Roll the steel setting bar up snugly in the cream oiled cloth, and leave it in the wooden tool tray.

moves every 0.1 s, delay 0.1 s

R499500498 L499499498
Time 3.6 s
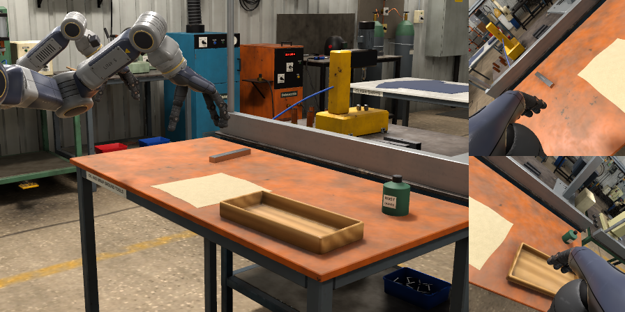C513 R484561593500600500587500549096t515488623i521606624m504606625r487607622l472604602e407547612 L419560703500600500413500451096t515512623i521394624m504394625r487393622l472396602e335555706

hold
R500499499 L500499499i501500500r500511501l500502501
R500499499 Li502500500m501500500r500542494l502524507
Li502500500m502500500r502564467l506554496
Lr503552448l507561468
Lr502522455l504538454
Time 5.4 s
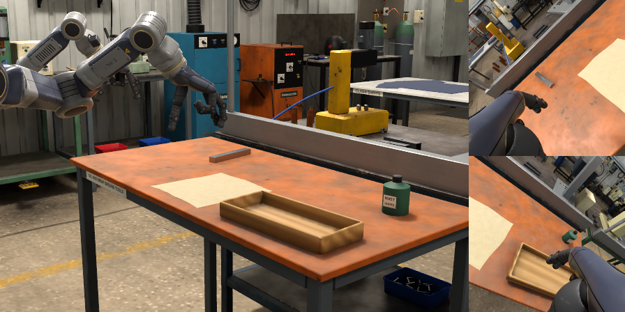C513 R484560593500600500587500549096t515488623i524605624m506606625r490539570l478539563e407546612 L419560703500600500413500451096t515512623i523394624m506394625r490460566l478461559e335555706

Rr500501496 B503503495
B511511483
B522520468
B531529454
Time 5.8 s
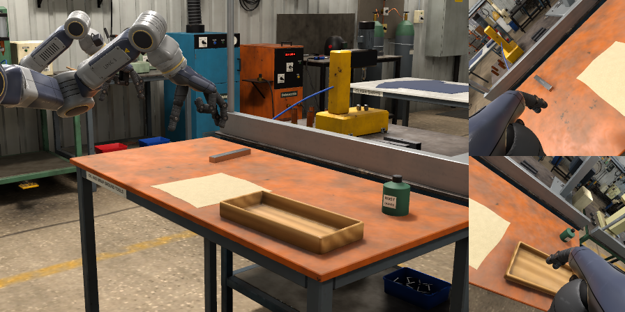C513 R485560590500600500589500546096t515488623i524605624m506606625r490540567l479539559e409546614 L424560703500600500411500454096t515512623i523394624m506394625r490460566l478461559e339555709

B538535444
B543538438
B543538437
B539535442
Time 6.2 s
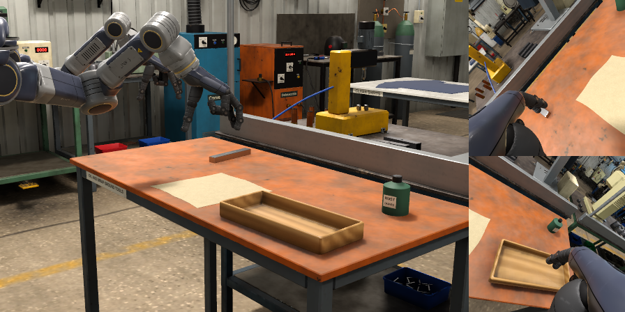C513 R494561588500600499595500530096t515488623i524605624m506606625r490540567l479539559e421547621 L454561710500600499405500470096t515512623i523394624m506394625r490460566l478461559e368555727

B533530451
B525522463
B515513478
hold
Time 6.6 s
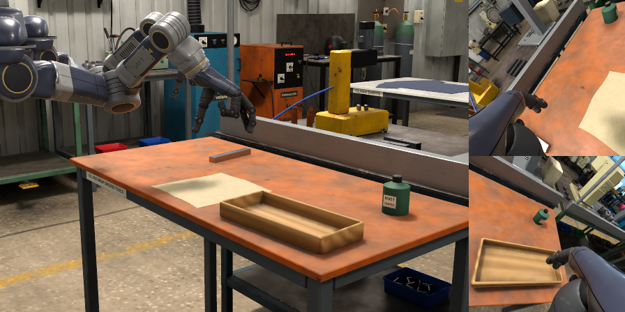C513 R500561583500600499599501516096t515488623i524605624m506606625r490540567l479539559e435546627 L477561709499600500401499484096t515512623i523394624m506394625r490460566l478461560e399555741

hold
hold
hold
hold
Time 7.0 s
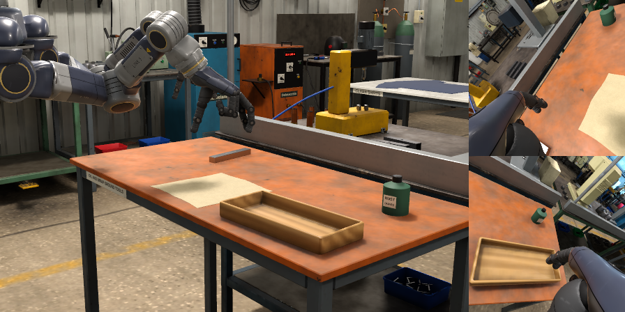C513 R499560582500600500599500516096t515488623i524605624m506606625r490540567l479539559e435546627 L476560708500600500401500484096t515512623i523394624m506394625r490460566l478461560e399555741

hold
hold
hold
hold
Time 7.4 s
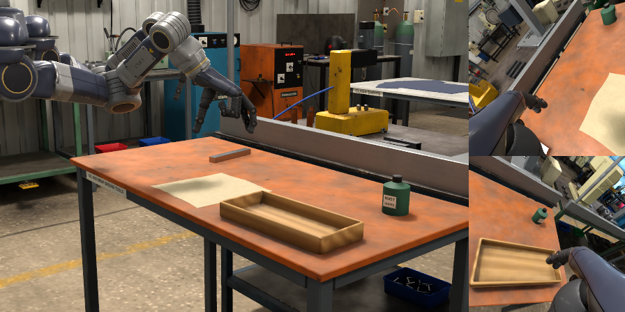C513 R500561583500600499599500516096t515488623i524605624m506606625r490540567l479539559e434547627 L477561709500600500401500484096t515512623i523394624m506394625r490460566l478461560e399555741

hold
L506511513503507499500t500494501i501510501m500507500
L514522527506514498500t500488501i501515501m500512500
L515526533507517498500t500488501i500514500m500512500
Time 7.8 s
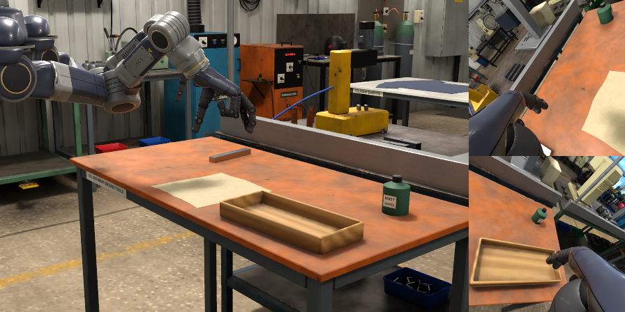C513 R500561582500600500599500516096t515488623i524605624m506606625r490540567l479539559e434546627 L479564713501600503400501491095t515509624i524401625m506398625r490460566l478461560e398557741

L514526533507517497500t500487500i500511500m500512500
L514526532507517497500t500489500i500505500m500511500
L515525531508517497500t500494500i500504500m500505500
L515525531508517497500t500499500i500501500e496503500
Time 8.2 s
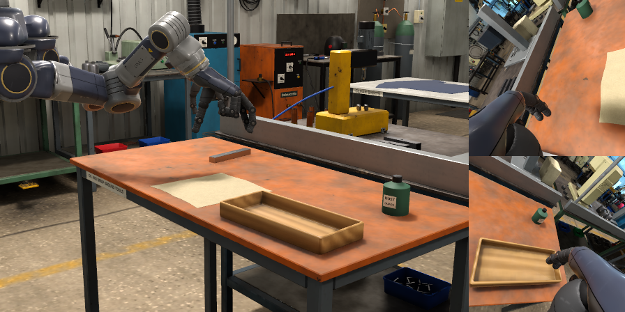C513 R500560582500600500599500516096t515488623i524605624m506606625r490540567l479539559e434546627 L486576728506599512402504518065t515493624i524414625m506413625r490460566l478461560e392563741

L514526532507517497500t500494500i500504500m500502500r500500499
L514525532507516497500t500498500i500501500r500500499
L515525531508516497500t500494500i500504500m500504500l501500499
L515525531508517497500t500501500i500499500m500501500r500500501l501500500
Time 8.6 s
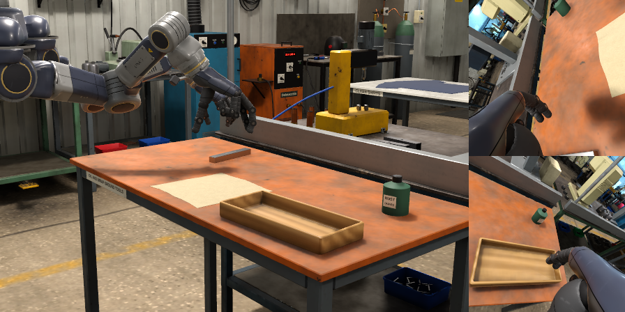C513 R500560582500600500599500516096t515488623i524605624m506606625r490540567l479539559e434547627 L494587743514597520410504542059t515490624i524416625m506415625r490460565l478461559e391564740

L514525532508517497500r500500501
L514524532508517497500
L513523529507516498500
L508514518505510499500
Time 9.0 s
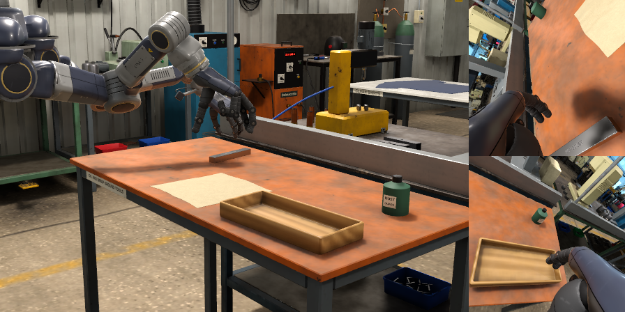C513 R500560582500600500599500516096t515488623i524605624m506606625r490540567l479539559e434546627 L501599758523594526424501564059t515490624i524416625m506416625r490460566l479461559e398563738

L501504505502503499500
L498498499
hold
hold
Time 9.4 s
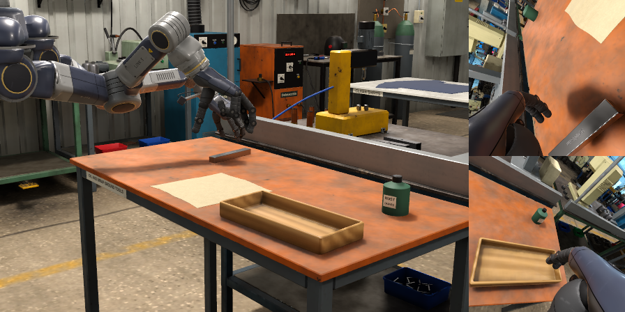C513 R500560582500600500599500516096t515488623i524605624m506606625r490540567l479539559e434546627 L502601761526593527427500569059t515490624i524416625m506416625r490460566l479461559e402561737

hold
hold
L498498498
hold
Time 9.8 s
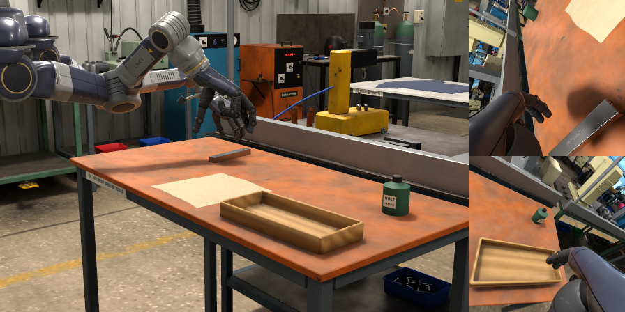C513 R500561582500600500599500516096t515488623i524605624m506606625r490540567l479539559e434546627 L502601761526593527427500569059t515490624i524416625m506416625r490460566l479461559e402561737

hold
hold
hold
L500511499t500495500i500505500m500505500
L500522500
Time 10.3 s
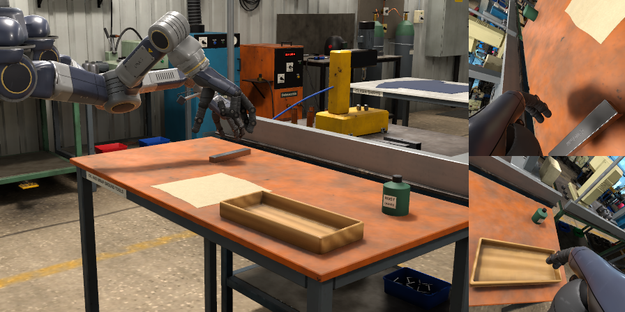C513 R500560582500600500599500516096t515488623i524605624m506606625r490540567l479539559e434546627 L502601761526593527427500569059t515490624i524416625m506416625r490460566l479461559e402561737

L500526501t500495500i500505500m500505500
L499524500t500496500i500505500m501505500
L499522499t500496500i500505500m501505500
L499519498t500496500i500505500m500505500
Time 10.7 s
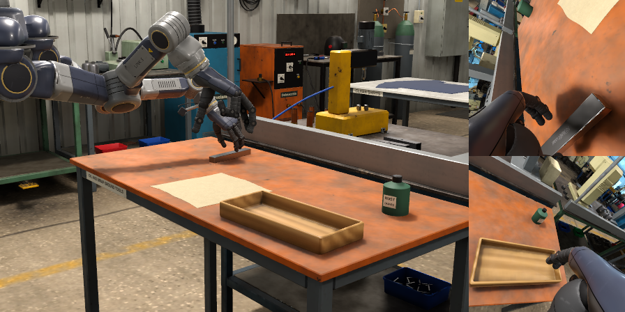C513 R500561582500600500599500516096t515488623i524605624m506606625r490540567l479539559e434546627 L503612761526593527427500569048t515485624i524422625m506422625r490460566l479461559e404564734

L499510498t500496500i500505500m500505500
Lt500496500i500505500m500505500
L498500499t500496500i500505500m500505500
Lt500496500i500505500m500505500
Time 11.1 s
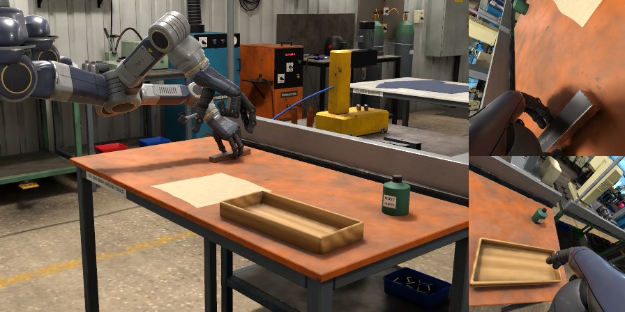C513 R500560582500600500599500516096t515488623i524605624m506606625r490540567l479539559e434546627 L503617761526593527427500569037t515480624i524428625m506428625r490460566l479461559e404566733

Lt500496500i500505500m500505500
Lt500496500i500505500m500505500
Lt500495500i500505500m500505500
Lt499500500i500505500m500505500
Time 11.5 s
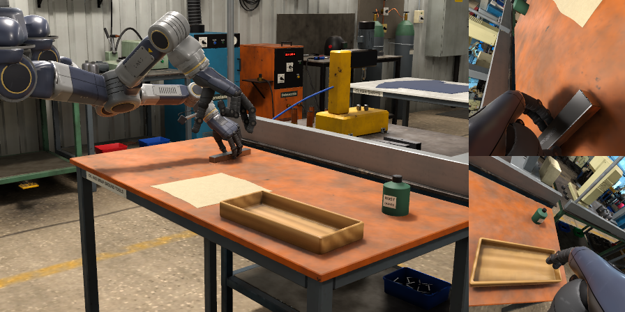C513 R500560582500600500599500516096t515488623i524605624m506606625r490540567l479539559e434546627 L503617761526593527427500569027t515476625i524433626m506434625r490460566l479461559e404566733

Li500506500m500500499
Lt500494498i500503499m500503498
Lt501481496i499506498m499508497r500500498l500500498
Lt502471491i498511496m499513495r500500497
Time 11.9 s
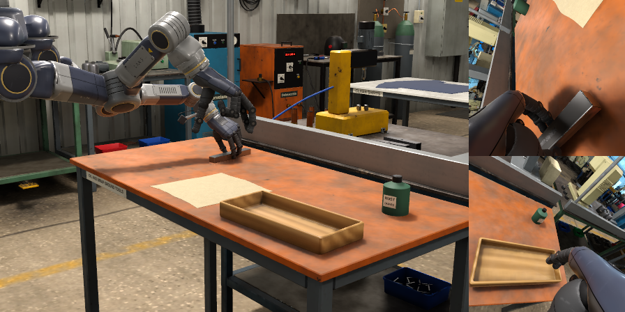C513 R500561582500600500599500516096t515488623i524605624m506606625r490540567l479539559e434547627 L503617761526593527427500569025t515477625i524436626m507436625r490460566l479461559e404566733

Lt503470489i498514495m499514494l500500497
Lt503471490m499515494r500500497
Lr500500497l501499498
Lr500500497l501499498
L499498500r500500497l501499498
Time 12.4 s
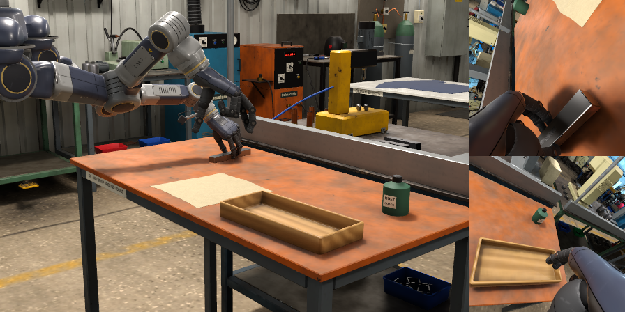C513 R500560582500600500599500516096t515488623i524605624m506606625r490540567l479539559e434547627 L502617761526593527427500569022t515473624i523436625m506436625r490460562l479460556e404566733

L499489500l500500498e500493504
L499478499r500499497l500500498
L500469499
L499466497l500500498
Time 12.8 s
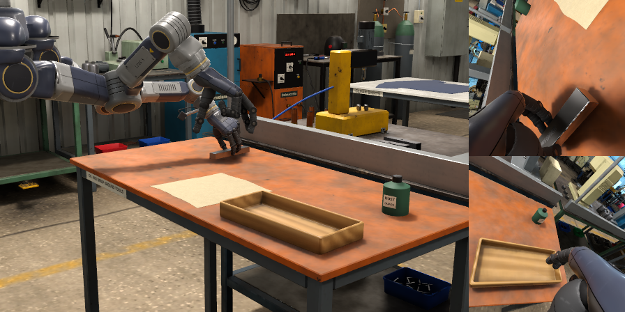C513 R500561583500600499599501516096t515488623i524605624m506606625r490540567l479539559e434547627 L502613762525593527427500569022t517474625i523436625m505437625r490460558l479459553e403564734

L498477497
L499489497t501470489r499499499l500499499
hold
hold
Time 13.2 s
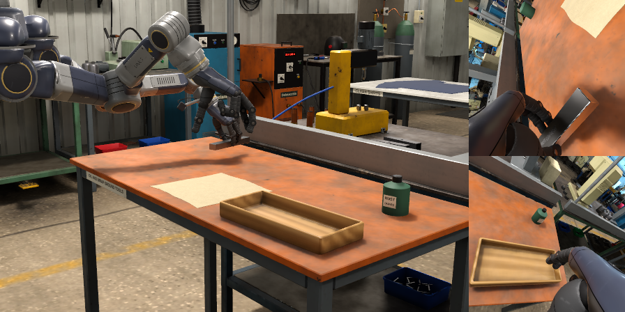C513 R500560582500600500599500516096t515488623i524605624m506606625r490540567l479539559e434546627 L502606761526593527427500569022t516474625i523436625m505437625r490459557l478459552e403562736

Lt500471489r500499499l500499499
hold
L498495497
L497495497
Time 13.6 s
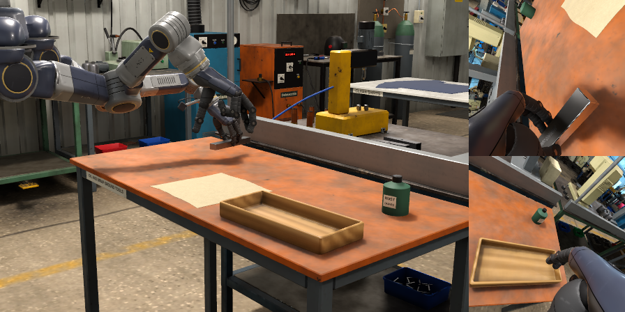C513 R500561583500600500599500516096t515488623i524605624m506606625r490540567l479539559e434546627 L503606761526593527427500569022t516474624i523436625m505437626r490458556l478458551e403562736

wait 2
L499496498
hold
B501498504
B505492516
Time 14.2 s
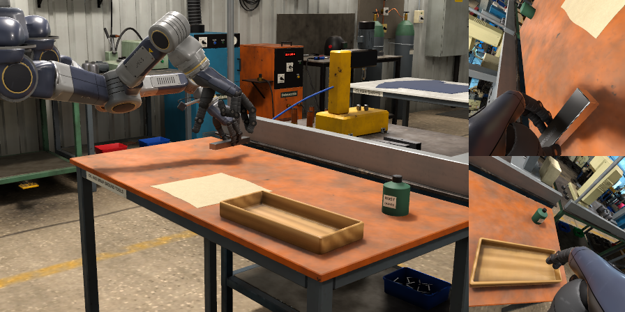C513 R500561583500600500599500516096t515488623i524605624m506606625r490540567l479539559e434546627 L502606761526593527427500569022t516474624i523436625m505437626r490458556l478458551e402562736

B511484533
B516476548
B520471558
B522469563
